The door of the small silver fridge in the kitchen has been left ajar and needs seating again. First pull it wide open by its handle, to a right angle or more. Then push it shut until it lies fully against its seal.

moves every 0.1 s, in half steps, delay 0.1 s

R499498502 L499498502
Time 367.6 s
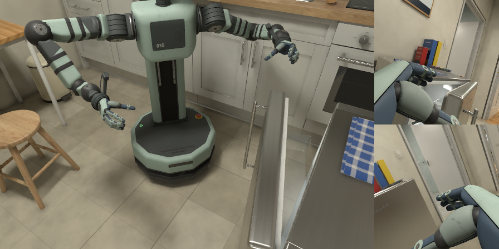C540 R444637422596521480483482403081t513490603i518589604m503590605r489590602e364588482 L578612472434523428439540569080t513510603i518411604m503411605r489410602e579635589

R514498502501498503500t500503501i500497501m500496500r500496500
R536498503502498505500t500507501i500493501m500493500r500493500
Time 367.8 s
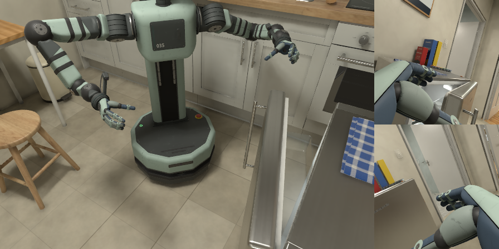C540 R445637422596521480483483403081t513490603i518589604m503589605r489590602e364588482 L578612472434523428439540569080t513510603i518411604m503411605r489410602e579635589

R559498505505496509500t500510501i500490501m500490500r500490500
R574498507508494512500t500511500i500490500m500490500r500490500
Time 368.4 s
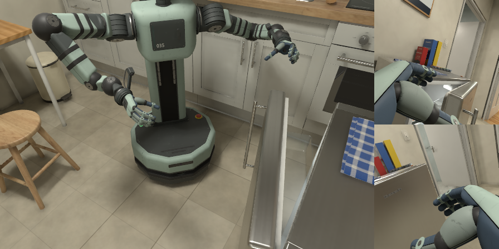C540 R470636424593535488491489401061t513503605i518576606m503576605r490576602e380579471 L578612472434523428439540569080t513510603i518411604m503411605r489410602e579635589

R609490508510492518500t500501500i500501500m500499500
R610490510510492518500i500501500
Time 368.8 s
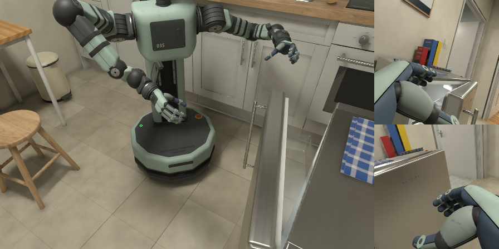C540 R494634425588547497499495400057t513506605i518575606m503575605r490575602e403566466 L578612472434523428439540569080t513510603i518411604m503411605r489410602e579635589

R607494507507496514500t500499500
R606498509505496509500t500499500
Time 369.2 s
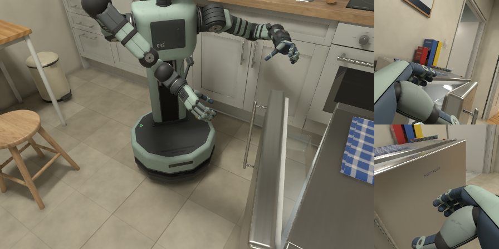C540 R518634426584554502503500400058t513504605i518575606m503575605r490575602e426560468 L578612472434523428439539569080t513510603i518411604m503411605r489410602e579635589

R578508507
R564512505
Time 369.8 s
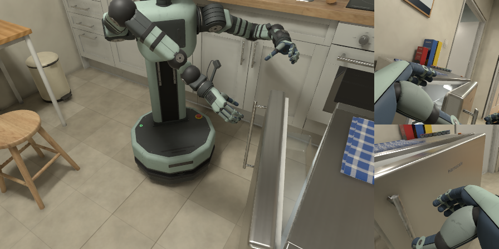C540 R538638427584555502503500400058t513504605i518575606m503575605r490575602e445567468 L578612472434523428439540569080t513510603i518411604m503411605r489410602e579635589

hold
hold
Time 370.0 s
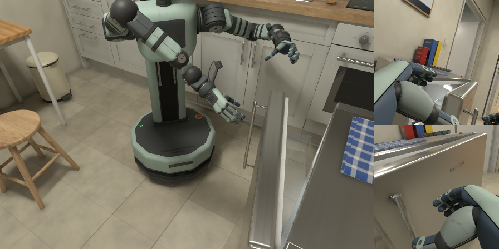C540 R539639427584555502503500400058t513504605i518575606m503575605r490575602e446568468 L578612472434523428439540569080t513510603i518411604m503411605r489410602e579635589

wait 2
R496498500
R495496502
hold
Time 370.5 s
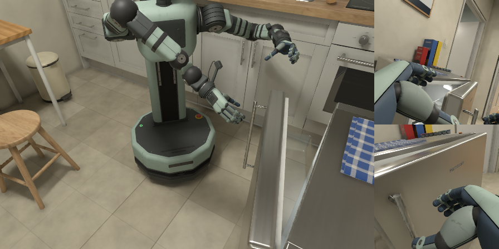C540 R538639427584555502503500400058t513504605i518575606m503575605r490575602e446568468 L578612472434523428439540569080t513510603i518411604m503411605r489410602e579635589

hold
R500500500i500501500
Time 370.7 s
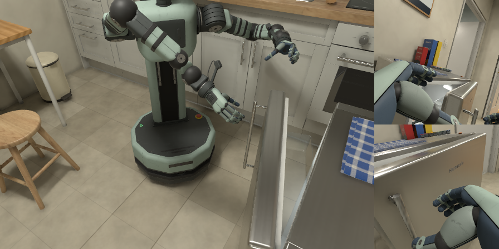C540 R538638427584555502503500400058t513504605i518575606m503575605r490575602e446568468 L578612472434523428439540569080t513510603i518411604m503411605r489410602e579635589

R511506501t500503500i500497500m500496500r500496500
R521514503t500504500i500496500m500495500r500495500
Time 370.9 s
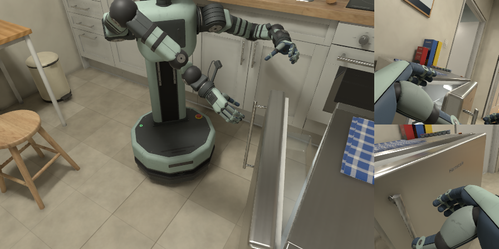C540 R538638427584555502503500400058t513504605i518575606m503575605r490575602e446568468 L578612472434523428439540569080t513510603i518411604m503411605r489410602e579635589

R527518504t500504500m500495500r500495500
R527518504t500504500i500496500m500495500r500495500
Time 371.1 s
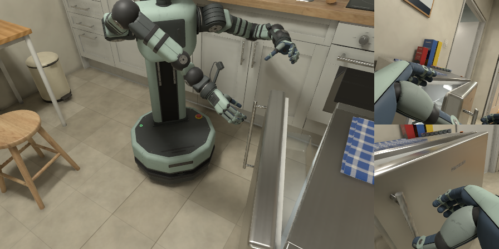C540 R540640427584555502503500400053t513506605i518573606m503572605r490572602e448570468 L578612472434523428439540569080t513510603i518411604m503411605r489410602e579635589

R528516502t500504500i500496500m500495500r500495500
R527516504t500504500i500496500m500495500r500495500
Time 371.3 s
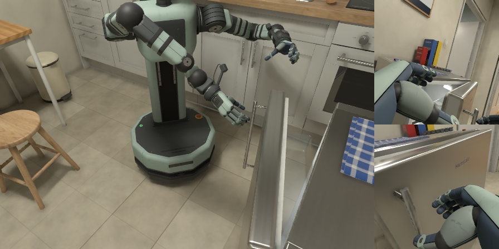C540 R544642427584555502503500400049t513508605i518571606m503569605r490569602e451572468 L578612472434523428439539569080t513510603i518411604m503411605r489410602e579635589

R525514503t500504500i500495500m500495500r500495500
R521512503t500504500i500495500m500495500r500495500
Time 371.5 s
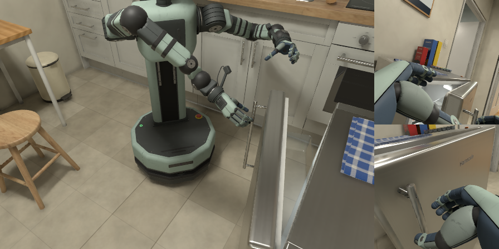C540 R547644428584555502503500400043t513511605i518568606m503566605r490566602e454575468 L578612472434523428439540569080t513510603i518411604m503411605r489410602e579635589

R517510501t500504500i500495500m500495500r500495500e512524497
R513508501t500504500i500494500m500495500r500495500e505524494
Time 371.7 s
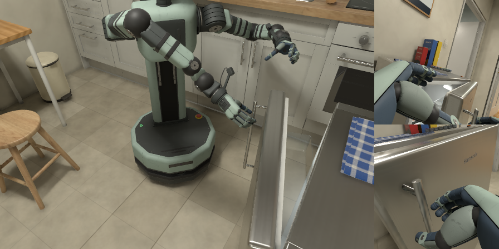C540 R550646428584555502503500400038t513513605i518565606m503562605r490563602e456577469 L578612472434523428439540569080t513510603i518411604m503411605r489410602e579635589

R508504502501502498500t500504500i500494500m500495500r500495500e501520494
R504502502t500505500i500494500m500495500r500495500e500514496
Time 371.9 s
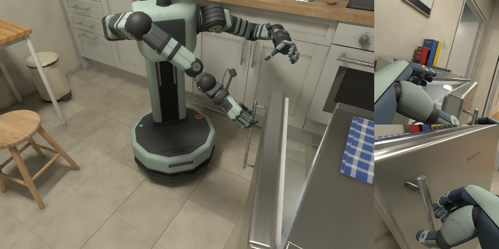C540 R551647428584555502503500400032t513516605i518561606m504559605r490560602e456579468 L578612472434523428439540569080t513510603i518411604m503411605r489410602e579635589

Rt500505500i500494500m500495500r500495500e500510496
Rt500505500i500494500m500495500r500495500
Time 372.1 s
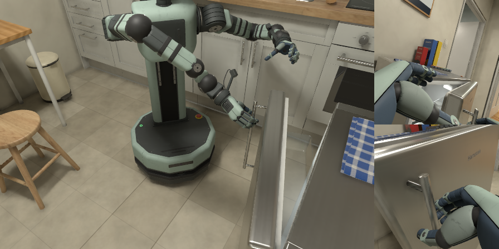C540 R552647428584555502502500400026t513518605i518558606m504556605r490557602e456581467 L578612472434523428439540569080t513510603i518411604m503411605r489410602e579635589

Rt500505500i500494500m500495500r500495500
Rt500505500i500494500m500495500r500495500
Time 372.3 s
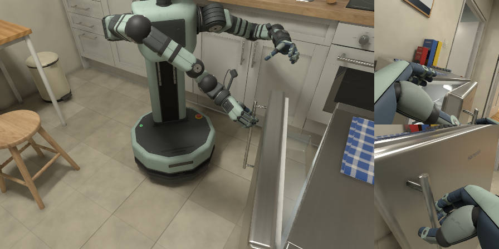C540 R552647428584555502502500400020t513521605i518554606m504553605r490553602e456581467 L578612472434523428439540569080t513510603i518411604m503411605r489410602e579635589

Rt500505500i500495500m500495500r500495500
Rt500506500m500499500
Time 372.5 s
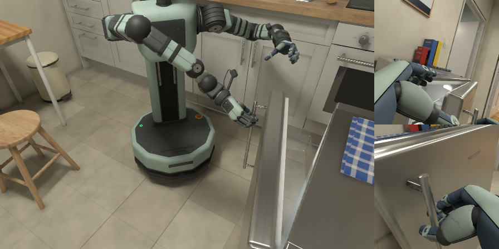C540 R552647428584554502502500400014t513524605i518550606m504551606r490550602e456581467 L578612472434523428439540569080t513510603i518411604m503411605r489410602e579635589

Rt500506499m500500499
Rt500502499i500497499m500497499r500497500
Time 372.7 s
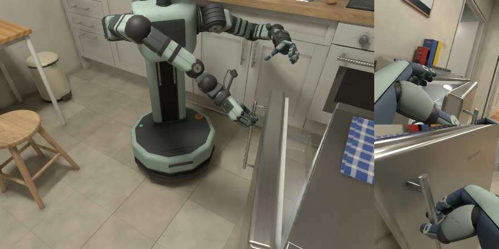C540 R552647428584554501502500400009t513527605i518548606m503550606r490548603e456581467 L578612472434523428439540569080t513510603i518411604m503411605r489410602e579635589

Rt500505498i500495498m500495498r500498499
Rt501509497i500493497m500494498r500497499
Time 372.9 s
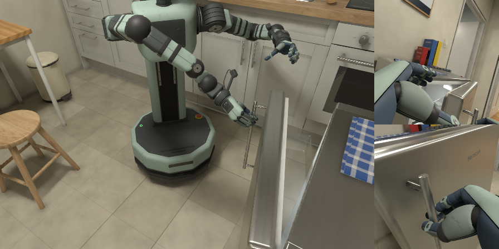C540 R552647427584554501502500400005t513530604i518545605m503549606r489547603e456581467 L578612472434523428439540569080t513510603i518411604m503411605r489410602e579635589

R491498505t501513495i499492497m500494497r500496499
R477498507t501513495m500494497
R461498509500502500500m501493497r501496498
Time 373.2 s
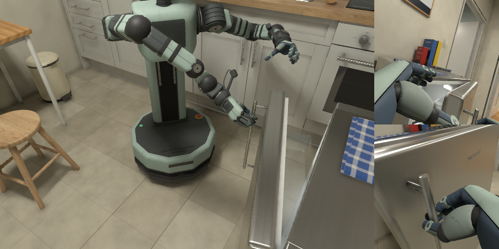C540 R552647428584555501502500400002t513531604i518544604m503549606r489547602e456581467 L578612472434523428439539569080t513510603i518411604m503411605r489410602e579635589

R449498510500504500500
R440498510502504501500t501511496
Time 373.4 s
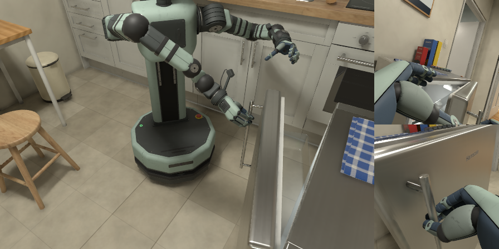C540 R548647428584555501501500400001t513532603i517543604m503548605r489547603e453579466 L578612472434523428439540569080t513510603i518411604m503411605r489410602e579635589

R431498510502506501500i500495498m500494498r501497499
R420498507500506500500t501510497
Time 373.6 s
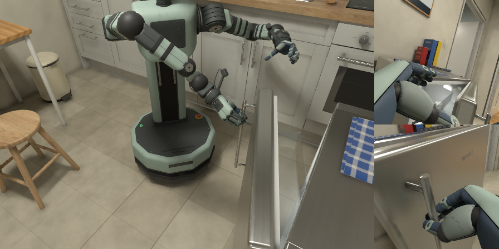C540 R542647429584555500500500400001t513532603i517543604m504548605r489547602e449577465 L578612472434523428439540569080t513510603i518411604m503411605r489410602e579635589

R410498505500506500500t500509497
R400498503500508500500t500508497i500496498
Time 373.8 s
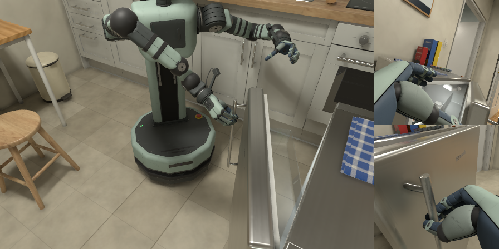C540 R534647430583555498497500400001t513532603i517543604m504548606r490547603e444574464 L578612472434523429439539569080t513510603i518411604m503411605r489410602e579635589

R393498498502508501500t500507498i500497499m500495498
R389498493502508501500t500506498r500496498
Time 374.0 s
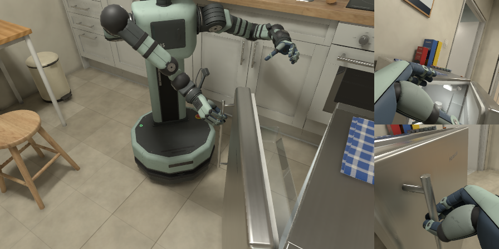C540 R523647430583555495494499400000t513533603i517543604m504548606r490548603e437571463 L578612472434523428439539569080t513510603i518411604m503411605r489410602e579635589

R389498489500508500500
R391498483500508500500m500494497
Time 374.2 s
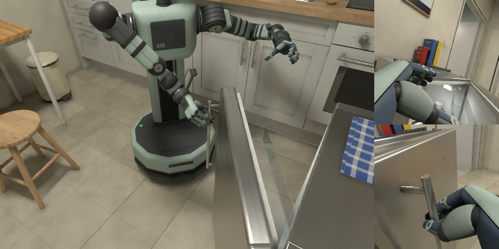C540 R515647429583556493492500400001t513533603i517543604m504548606r490548603e429568463 L578613472434523429439539569080t513510603i518411604m503411605r489410602e579635589

R392498477502508501500t501505499
R390498472502508501500t501504499
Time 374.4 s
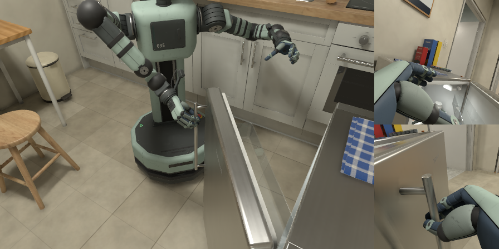C540 R500647427583556490488500401000t513533603i517543605m503548606r489549603e420567463 L578612472434523429439540569080t513510603i518411604m503411605r489410602e579635589

R391498468500508500500
R391498464500508500500t500502499i500498500m500495498r501496498
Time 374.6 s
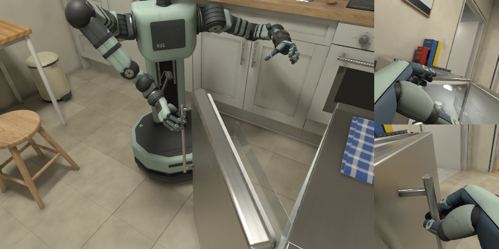C540 R489647423582556488485500401000t513533603i517543605m503548606r489549603e410567464 L578612472434523429439539569080t513510603i518411604m503411605r489410602e579635589

R396498459500508500500
R396500453500508500500t500501499r501496499
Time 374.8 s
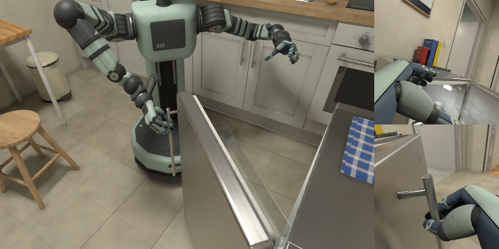C540 R478647419582556485482500402000t513533603i517544605m503548606r489550603e401567466 L578613472434523429439539569080t513510603i518411604m503411605r489410602e579635589

R399500447500508500500t499500500i500497499r500497499
R400500444499508502500t500500501m500496498
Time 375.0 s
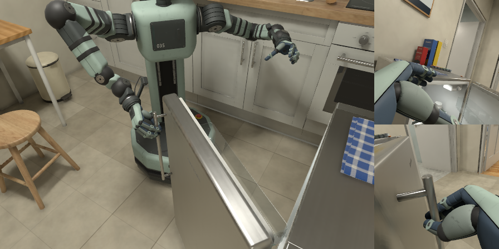C540 R467647414581555483480500402001t513533603i518545606m503548606r489550603e394569468 L578612472434523429439539569080t513510603i518411604m503411605r489410602e579635589

R403500438499508502500t500499501i500498499r500496498
R405500434502508501500t500501500i500497499r500497499
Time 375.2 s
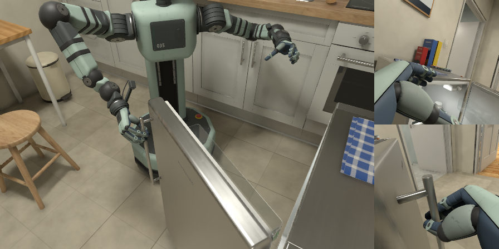C540 R457647408581556481477500403001t513533603i518545606m503548607r489550603e388570470 L578613472434523428439539569080t513510603i518411604m503411605r489410602e579635589

R408500427502508501500t500501499i500499499m501497498
R410500422500508500500t499501499
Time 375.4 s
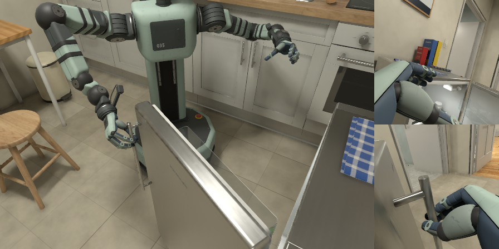C540 R448647401580556479475500403004t513530605i518544605m503549607r489547602e385571471 L578612472434523428439540569080t513510603i518411604m503411605r489410602e579635589

R414500419i499500500
R420500415500506500500t499504499i500499500
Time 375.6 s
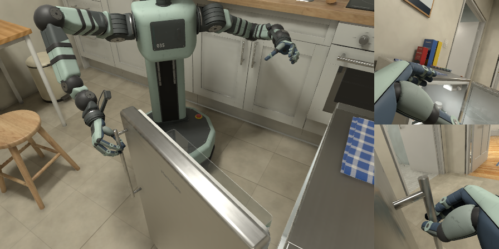C540 R441647395580556478473501404004t513530604i518544605m503548606r489547602e383573471 L578612472434523428439540569080t513510603i518411604m503411605r489410602e579635589

R425500413500508500500t500509497i500497499r501499500
R432500414t500510497
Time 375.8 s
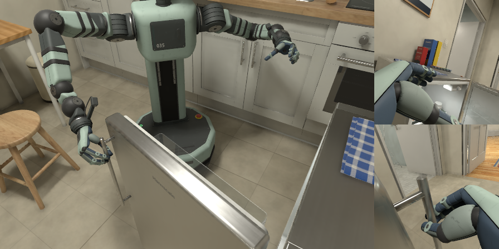C540 R431647384580555476471501404005t513529604i518545605m504548606r489547602e382577470 L578612472434523428439540569080t513510603i518411604m503411605r489410602e579635589

R441500418498506499500
R449498424498506499500t499509497i499497499m500496498
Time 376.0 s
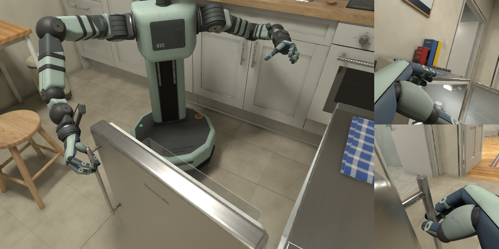C540 R425647377580555474469501405004t513530604i518544605m504549606r490547602e384582467 L578612472434523428439540569080t513510603i518411604m503411605r489410602e579635589

R456500432
R464500440498504499500r500499499
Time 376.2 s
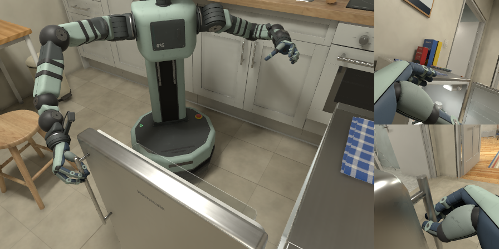C540 R419647367579554473467500405004t513531604i518545605m504549606r490547602e386588464 L578612472434523428439540569080t513510603i518411604m503411605r489410602e579635589

R469500448i500496498
R475500458500504500500
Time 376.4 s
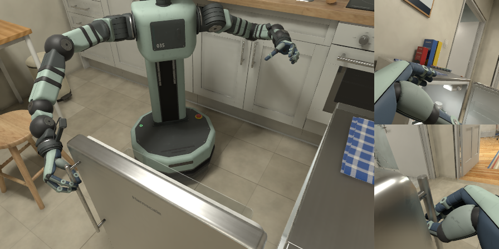C540 R416647360580554472467500406004t513531604i517545605m504549606r490547602e389595462 L578612472434523428439540569080t513510603i518411604m503411605r489410602e579635589

R480498467
R483500479500504500500t500509497m500495498
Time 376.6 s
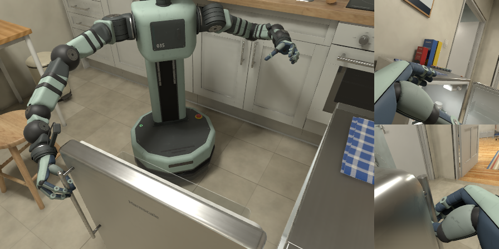C540 R414647355579554472466500406003t513531604i518544605m504549606r490547602e392603460 L578612472434523428439540569080t513510603i518411604m503411605r489410602e579635589

R485500493t501510496
Rt501511496i499496499
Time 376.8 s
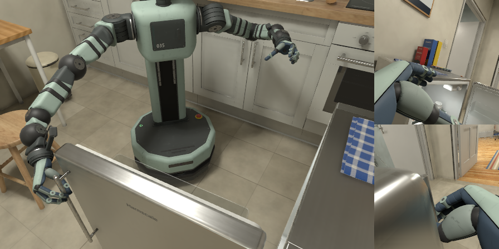C540 R413647352579554471466500406003t513531604i518544605m504549606r490547602e396611459 L578612472434523428439539569080t513510603i518411604m503411605r489410602e579635589

hold
hold
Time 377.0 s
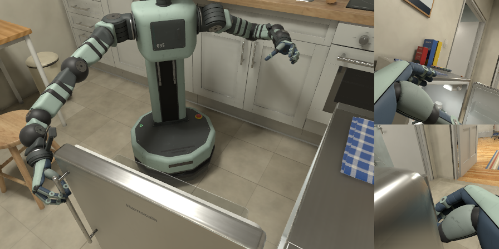C540 R412647352579554471465500406003t513531604i518544605m504549606r490547602e396612459 L578612472434523428439540569080t513510603i518411604m503411605r489410602e579635589

R500498513t500509497
R507498527499500502500e464420508
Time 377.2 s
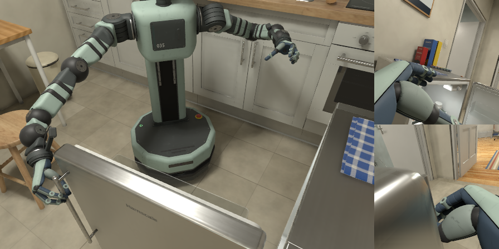C540 R413647352579554471465500406002t513532604i517544605m503549606r490547602e396612459 L578612472434523428439539569080t513510603i518411604m503411605r489410602e579635589

R513500543r500499500
R518498552t500508497
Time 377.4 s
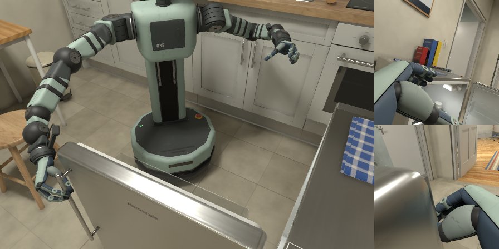C540 R414647355579554471465500406002t513532604i517544605m503549606r490547602e392604460 L578612472434523429439540569080t513510603i518411604m503411605r489410602e579635589

R524498559502498501500i500496499
R529498566501496503500t500507498
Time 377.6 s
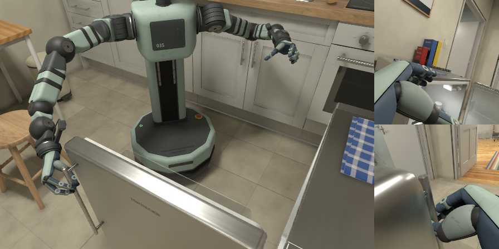C540 R416647361579554471465500406003t513532604i517544605m503549606r490547602e389595462 L578612472434523429439540569080t513510603i518411604m503411605r489410602e579635589

R537498574501496503500
R544498582502496501500t499504499i500498499m500496499
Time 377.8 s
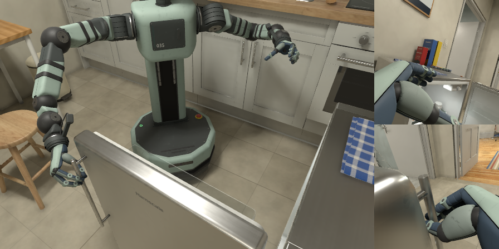C540 R420647368579555472467499406003t513531604i518545606m503549606r490547602e386588464 L578612472434523428439540569080t513510603i518411604m503411605r489410602e579635589

R553498586502494501500t499505498
R560498589501494503500
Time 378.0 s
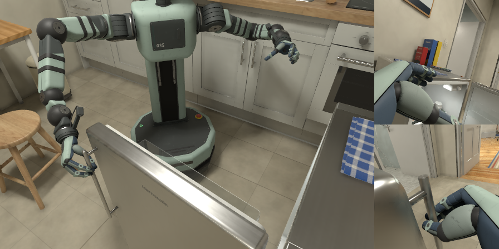C540 R426647377579555473468500405003t513531604i518545605m503549606r490547602e384581467 L578612472434523428439540569080t513510603i518411604m503411605r489410602e579635589

R566498587501494503500
R571498585500492500500
